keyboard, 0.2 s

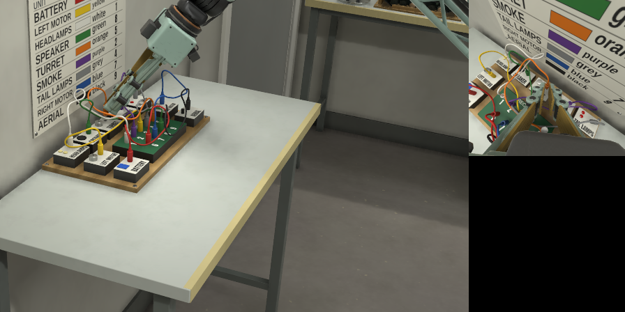R -224 714 1680, -60 79 -11, -18 0 98, 10. Camera 1577, 3 44 90, 100 -8 0

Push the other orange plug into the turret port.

> f6 x10
